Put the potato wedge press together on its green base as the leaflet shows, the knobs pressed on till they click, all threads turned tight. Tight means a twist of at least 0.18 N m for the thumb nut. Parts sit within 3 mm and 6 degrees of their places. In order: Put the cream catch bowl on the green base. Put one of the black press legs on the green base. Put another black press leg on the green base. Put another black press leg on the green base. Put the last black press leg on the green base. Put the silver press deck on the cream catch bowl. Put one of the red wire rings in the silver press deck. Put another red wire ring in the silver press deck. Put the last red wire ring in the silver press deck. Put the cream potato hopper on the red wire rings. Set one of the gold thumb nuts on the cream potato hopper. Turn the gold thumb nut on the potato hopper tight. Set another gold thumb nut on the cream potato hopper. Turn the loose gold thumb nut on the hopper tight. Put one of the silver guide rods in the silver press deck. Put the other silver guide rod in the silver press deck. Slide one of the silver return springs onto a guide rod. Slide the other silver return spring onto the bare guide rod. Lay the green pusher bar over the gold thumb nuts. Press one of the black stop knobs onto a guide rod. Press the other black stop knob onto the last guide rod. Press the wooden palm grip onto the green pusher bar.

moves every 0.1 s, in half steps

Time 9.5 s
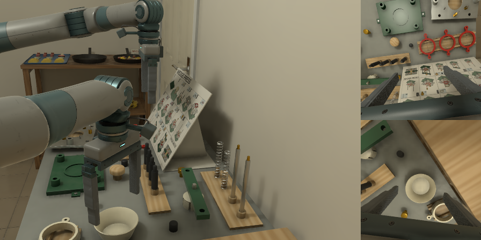C520 R466615407500600500450500413128e430541331 L476576507500600500475500597128e407521557

R498530501
R497512502
hold
hold
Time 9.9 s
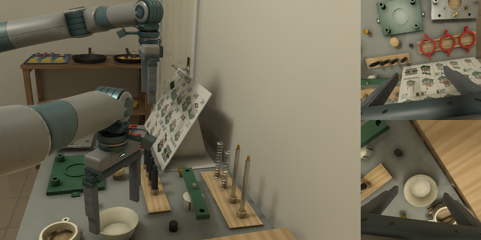C520 R466619407500600500450500413128e430543331 L475576507500600500475500597128e407521557

hold
R497516502
R497532502
R497542502
R498538504
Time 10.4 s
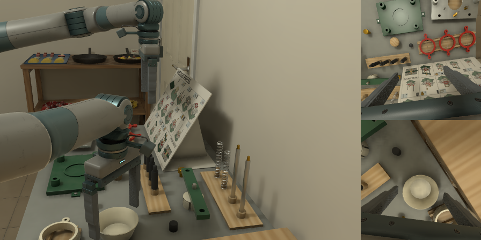C520 R466624408500600500450500413128e430545331 L475576507500600500475500597128e407521557

R497524502
R498510501
hold
R498498501500500500469
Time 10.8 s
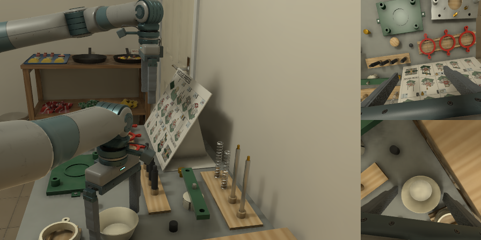C520 R466628408500600500450500413128e430547331 L475576507500600500475500597128e407521557

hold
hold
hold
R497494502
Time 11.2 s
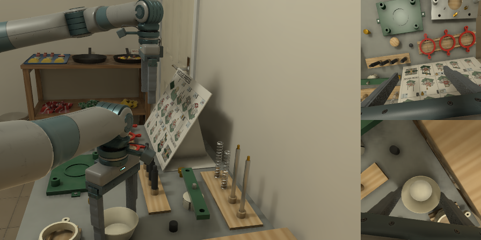C520 R466628408500600500450500413101e430547331 L475576507500600500475500597128e407521557

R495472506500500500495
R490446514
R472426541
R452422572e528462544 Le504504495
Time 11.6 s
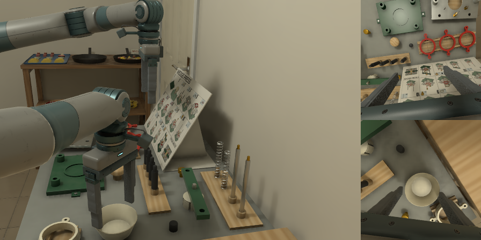C520 R463619412500600500450500413102e431544332 L475576507500600500475500597128e407521557

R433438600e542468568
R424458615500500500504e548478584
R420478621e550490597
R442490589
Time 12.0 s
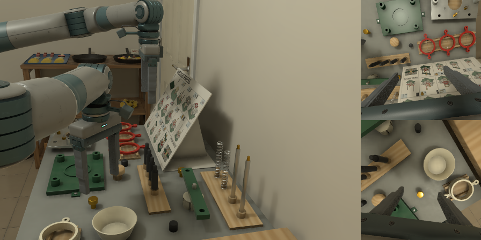C520 R450612432501600500450500413096e439539346 L475577508500600500475500597128e407522557

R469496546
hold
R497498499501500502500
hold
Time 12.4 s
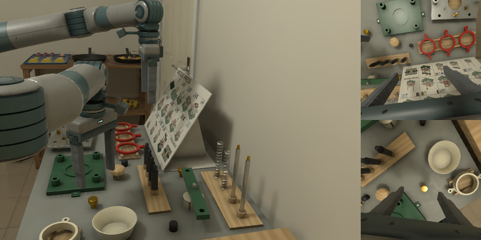C520 R448611435500600500450500413096e441539351 L475576507500600500475500597128e407522557

hold
R499498498
R509500482
R523504460500500500518
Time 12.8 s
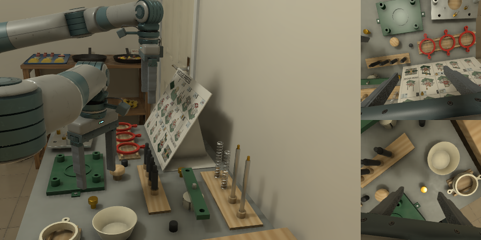C520 R449611434500600500450500413096e441539350 L475576508500600500475500597128e407522557

R542510430500502500500
R554514412500502500530
R560520400
R560524403499502498500
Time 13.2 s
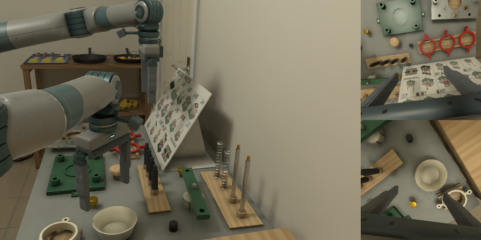C520 R459615418500600500449500414128e435541338 L475576507500600500475500597128e407522557

R546528422499502498500e473512453
R531526447e482510474
R515518473e492506488
hold
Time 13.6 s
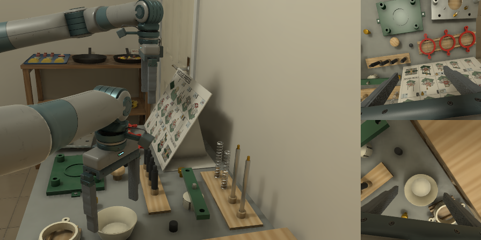C520 R465619408500600500449500414128e430543331 L475576507500600500475500597128e407522557

hold
hold
R497516502
R497532502
R497542502500502500500
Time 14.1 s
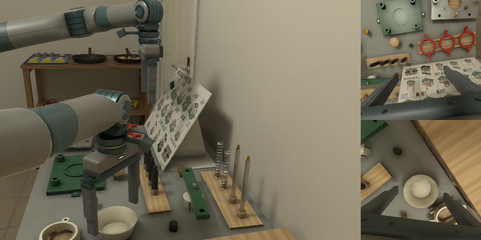C520 R465622408500600500449500414128e430544331 L475576507500600500475500597128e407522557

R498538504
R498524504
R498510501
hold
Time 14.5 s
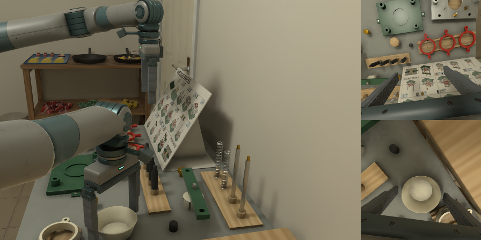C520 R465628409500600500448500415128e430547332 L476576507500600500475500597128e407522557

R497498499500500500469
hold
hold
hold
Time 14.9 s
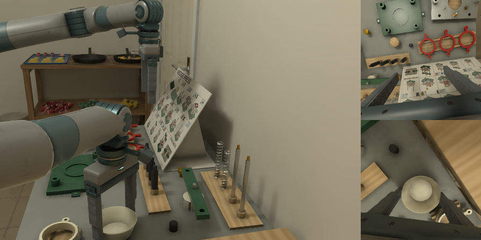C520 R465628408500600500448500415101e430547332 L475576507500600500475500597128e407522557

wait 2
R496472505
R490446514
R473424543
R452422572e529464546 Le502504496
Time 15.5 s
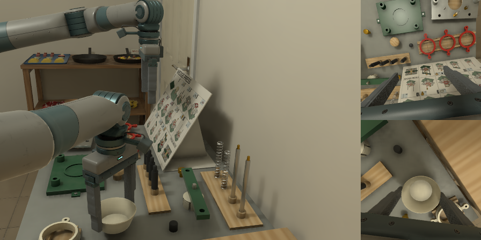C520 R463620411500600500448500415101e431544332 L476576507500600500475500597128e407522557

R434438599e542470568
R426456614e549474588
R421476622
R420490623
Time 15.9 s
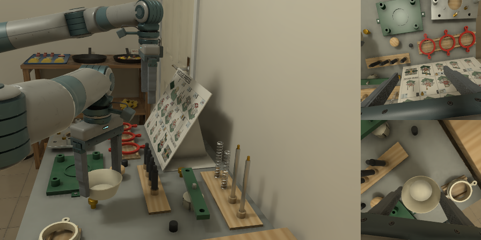C520 R451612430500600499448500415101e439539346 L475577508500600500475500597128e407522557

R418498624
R417506623
R417512623
R419518622e529512633
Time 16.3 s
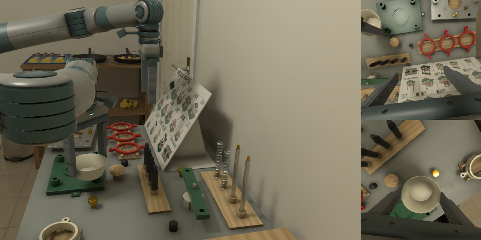C520 R437613452500600499448500415101e447540369 L475576508500600500475500597128e407522557

R422524619e521518636
R428530610e512520630
R444534585
R463534555
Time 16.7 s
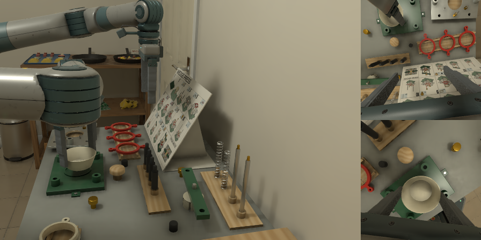C520 R425618472500600499448499415101e450543392 L475577508500600500475500597128e407522557

R479524526
hold
hold
hold
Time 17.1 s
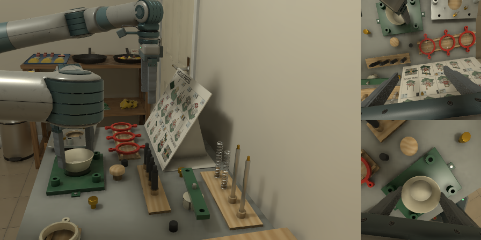C520 R422621476500600500448500415101e450545396 L475576508500600500475500597128e407522557

hold
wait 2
R501498497
hold
R499498496
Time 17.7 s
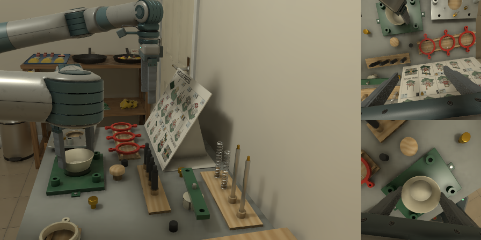C520 R423621475500600500448500415101e450545396 L475576508500600500475500597128e407522557

hold
R499498498
hold
hold
R497500499500498500500
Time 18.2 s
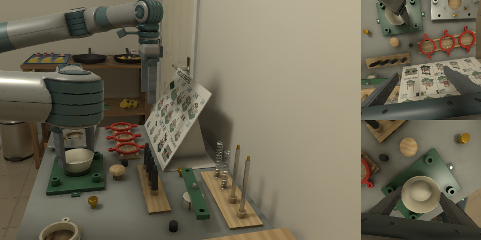C520 R423621475500600500448500415101e450545396 L475576508500600500475500597128e407522557

R497502499503498501500
R497506499
R499508498
R499510498
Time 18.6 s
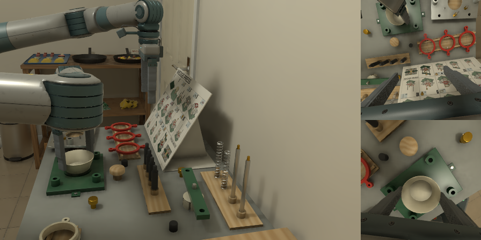C520 R423623475500600501449501414101e450546395 L475576508500600500475500597128e407522557

R499512498
R497510499
hold
hold
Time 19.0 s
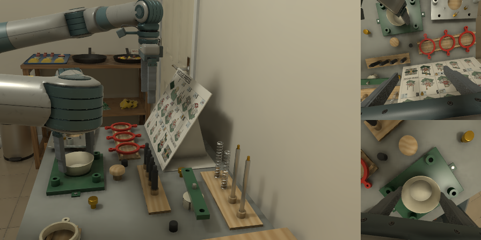C520 R423624475500600501449501414101e450547395 L475576508500600500475500597128e407522557

hold
R499498498
hold
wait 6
R499498498500500500513
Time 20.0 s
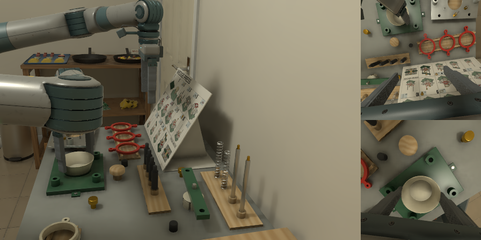C520 R423624475500600501449501414101e450548395 L475576508500600500475500597128e407522557

hold
hold
hold
R497494499
R497476499
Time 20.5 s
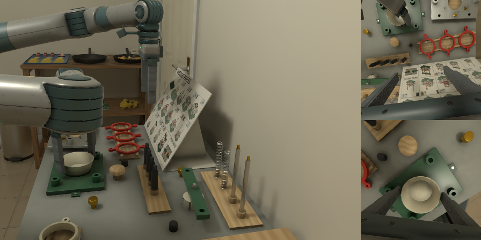C520 R423624475500600501449501414114e450547395 L475576508500600500475500597128e407522557

R498454497
R503426486
R507408471
R513398445
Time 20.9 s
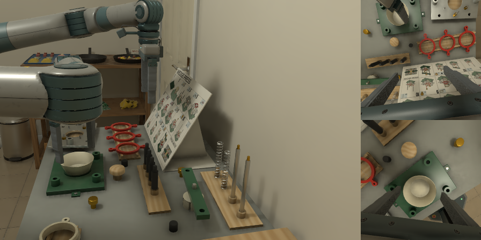C520 R423615474500600501449501414114e450540392 L475576508500600500475500597128e407522557

R519400421 L498502494
R522408402 L498518480
R524416391e477450385 L499540460500500500460
R527424384498500501500 L501566438500500500460
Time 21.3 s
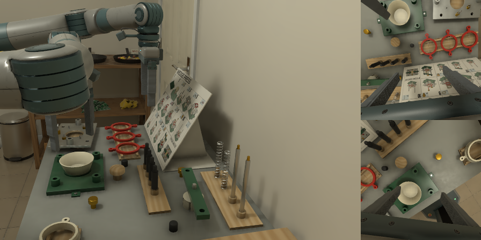C520 R427598460500600502449501414114e447530374 L475578506500600500475500597123e408523556

R529430380 L503586423500502500460
R531436379497500499500 L503598416500502500460
R530440377 L502598421499502498466
R529444376e443486382 L500584440e520546459
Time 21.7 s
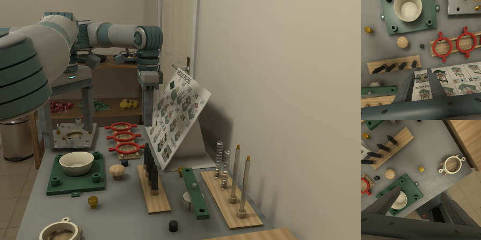C520 R433584435500600501449501414114e439525351 L476596490499600500476500597034e413533547

R527448374e437494383 L500562461
R529452373e432498391 L499534481
R529458373e430506398
R531466376
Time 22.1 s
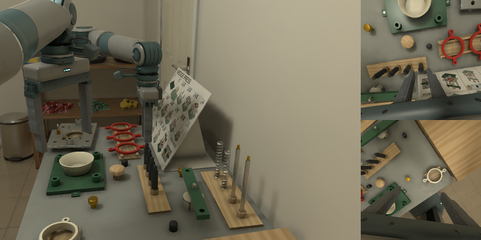C520 R439575412500600501449501414114e427524329 L477605485500600500476500597034e415537544

R529478383
R521494408
R515508437
R506510467
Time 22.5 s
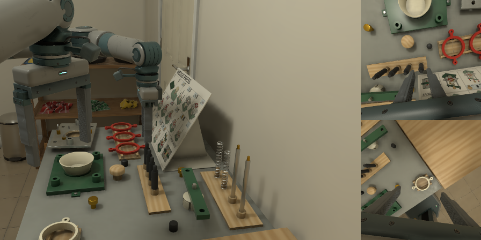C520 R443574394500600501449501414114e416528316 L477605485500600500476500597034e414537544

hold
hold
hold
hold
